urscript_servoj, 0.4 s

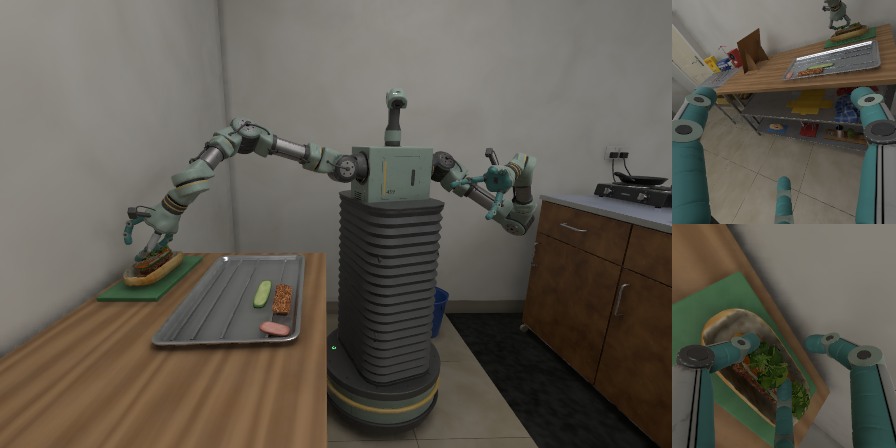R joints 3 111 -43 76 -123 70 -38, 206 -865 105, -22 -62 -76, -94 -7 33, 57, tips 0 -37 146, 29 17 146, -34 20 146. L joints 43 38 -14 131 -109 82 -114, 420 71 255, 24 -93 -27, -95 -28 12, 142, tips 0 82 147, 71 -41 147, -71 -41 147. Torso joints 273. Base. Camera 1172 -647 389, -91 33 -24, 34 94 1
servoj([0.0547, 1.9344, -0.7537, 1.3314, -2.1429, 1.2303, -0.6548]) # right
rq_move(152) # right
set_thumb([0.000, -0.037, 0.146]) # right
set_index([0.029, 0.017, 0.146]) # right
set_middle([-0.034, 0.020, 0.146]) # right
servoj([0.7425, 0.6585, -0.2427, 2.2870, -1.9049, 1.4260, -1.9871]) # left
rq_move(0) # left
set_thumb([0.000, 0.082, 0.147]) # left
set_index([0.071, -0.041, 0.147]) # left
set_middle([-0.071, -0.041, 0.147]) # left
set_torso([0.273])
set_base([0.000, 0.000, 0.0000])

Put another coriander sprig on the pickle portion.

servoj([0.0543, 1.9344, -0.7529, 1.3311, -2.1427, 1.2307, -0.6552]) # right
rq_move(134) # right
set_thumb([0.000, -0.043, 0.147]) # right
set_index([0.034, 0.020, 0.146]) # right
set_middle([-0.039, 0.023, 0.146]) # right
